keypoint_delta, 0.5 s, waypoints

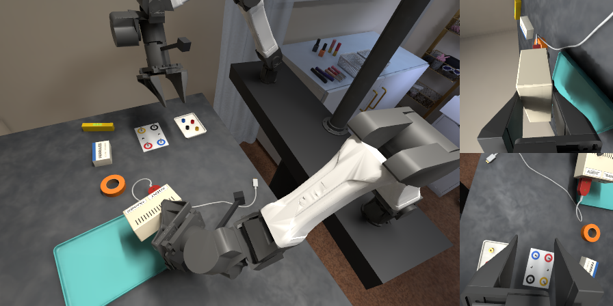R -94 414 509, 22 85 -48, -80 -12 -59, 53. L -68 493 240, -82 37 44, 30 93 -22, 40. Camera 601, 10 76 64, 99 -13 0

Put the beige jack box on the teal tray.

R500500500499500500499500500 L440522441506502507506512505
